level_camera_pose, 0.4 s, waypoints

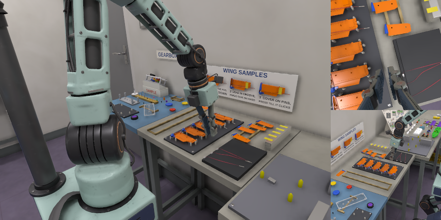R 137 366 671, 23 97 8, 66 -10 -74, 13. Base. Camera 423, -3 38 92, 100 7 0
R534591418523597508566490426013 B500500500

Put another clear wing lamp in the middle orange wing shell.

R539593409525597506565488425013
